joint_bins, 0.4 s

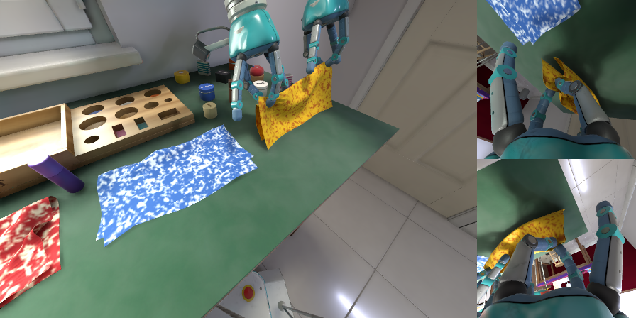R joints 87 32 -93 46 -75 102 -11, 530 -267 876, -41 -22 -89, -67 -59 45, 0, tips 0 -8 120, 76 0 122, 0 4 118, -83 0 119. L joints 79 0 -62 47 -86 89 97, 429 -100 852, -37 -23 -90, 69 58 -43, 0, tips 0 4 124, 76 0 122, 0 -8 124, -75 0 122. Torso joints 411. Base. Head -8 48. Camera 155 -11 1002, 66 -9 -74, -14 -99 0

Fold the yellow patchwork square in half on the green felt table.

123 132 133 136 122 98 132 0 128 128 128 128 128 128 128 128 128 128 128 128 131 129 118 128 115 121 128 0 128 128 128 128 128 128 128 128 128 128 128 128 128 128 128 128 128 128
